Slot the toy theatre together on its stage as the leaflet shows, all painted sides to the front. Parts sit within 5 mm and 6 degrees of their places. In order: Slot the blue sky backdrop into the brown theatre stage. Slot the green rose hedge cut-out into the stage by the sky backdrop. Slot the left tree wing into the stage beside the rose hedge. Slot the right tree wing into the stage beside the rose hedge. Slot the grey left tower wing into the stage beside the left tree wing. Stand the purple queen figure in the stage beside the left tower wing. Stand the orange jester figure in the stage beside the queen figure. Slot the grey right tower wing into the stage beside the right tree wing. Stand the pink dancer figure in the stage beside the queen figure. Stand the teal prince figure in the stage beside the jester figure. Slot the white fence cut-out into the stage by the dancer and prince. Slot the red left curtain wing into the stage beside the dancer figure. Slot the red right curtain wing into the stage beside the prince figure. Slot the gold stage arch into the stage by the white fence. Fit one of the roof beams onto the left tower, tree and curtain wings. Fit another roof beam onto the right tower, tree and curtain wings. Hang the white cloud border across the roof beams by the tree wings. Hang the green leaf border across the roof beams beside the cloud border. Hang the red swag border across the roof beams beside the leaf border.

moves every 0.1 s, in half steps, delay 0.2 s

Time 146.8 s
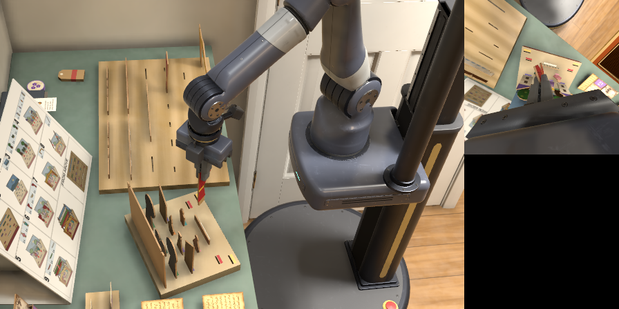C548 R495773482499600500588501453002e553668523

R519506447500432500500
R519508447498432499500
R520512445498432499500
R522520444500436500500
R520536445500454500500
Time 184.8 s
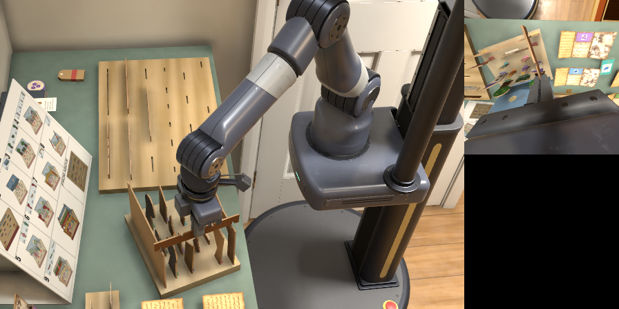C548 R493773447499600500544500410003e545678504

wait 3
R502500501500500500505
R502502501
R502506501
R502510504
R502514504
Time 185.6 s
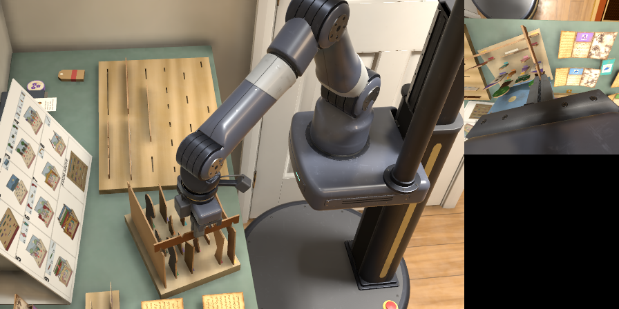C548 R494774446499600500544500410003e545678503

R500516503
R502514501
R505510504
R506508505
R504504505
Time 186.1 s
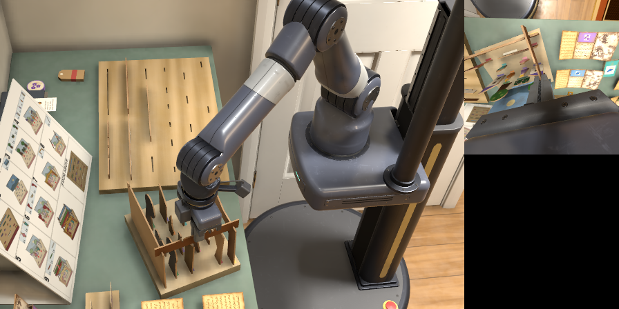C548 R494778447499600500544500410003e544679502

R502502504
hold
hold
R500498503500498500513
hold
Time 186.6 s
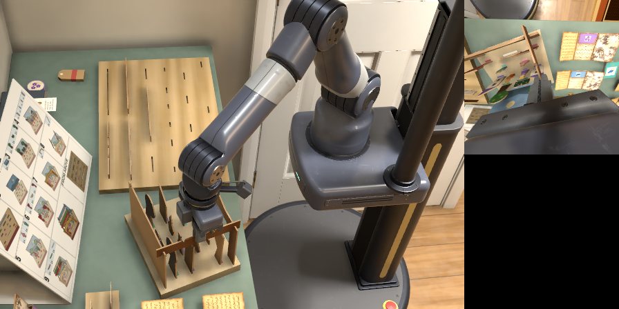C548 R494779447499600500544500410003e544679502

hold
R500494503
R497480508
R490466517500500500506
R472464544500492500500
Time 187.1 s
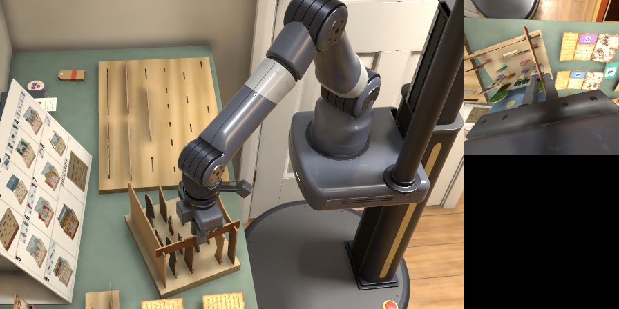C548 R494777448499600500545500410016e545678503

R456470570500482500500
R448482584500472500500
R446496587500464500500
R444506586500462500500
R444508586500462500500
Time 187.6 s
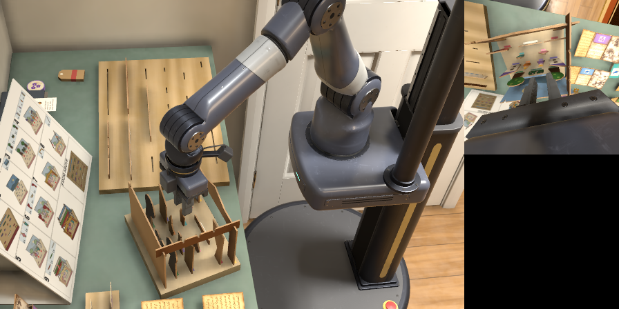C548 R482771465499600499561500421022e542675512

R446512587500462500500
R446516587502460501500
R447518585502460501500
R444518586500460500500
R445520584500462500500
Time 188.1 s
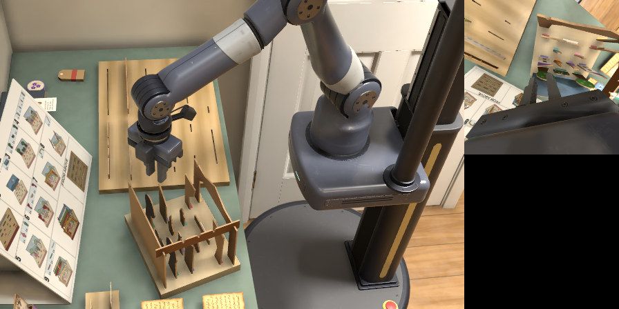C548 R468775486500600500584500445022e536676519

R446522587502462501500
R447524585502462501500
R447526585500462500500
R445530584499462502500
R445532584500462503500
